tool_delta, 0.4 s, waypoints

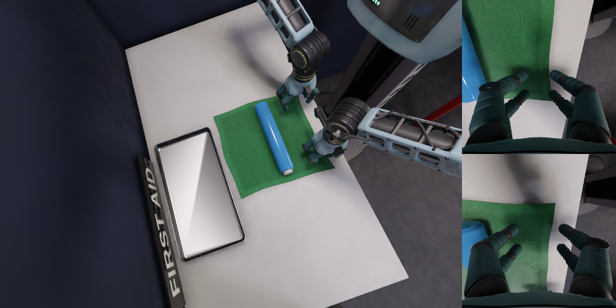R 139 680 397, 0 100 1, 96 0 30, 59, tips 19 -38 131, 19 38 131, -19 38 131, -19 -38 131. L 199 681 214, 0 100 0, 95 0 30, 31, tips 19 24 131, 19 -23 131, -19 -23 131, -19 24 131. Base. Camera 716, -10 95 30, 99 11 0

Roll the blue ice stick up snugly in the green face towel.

R501504506500500500501t500500500i500501500m500500500r500500500 L502500501500500500501t500500499i500500500m500500500r500500500 B500500500
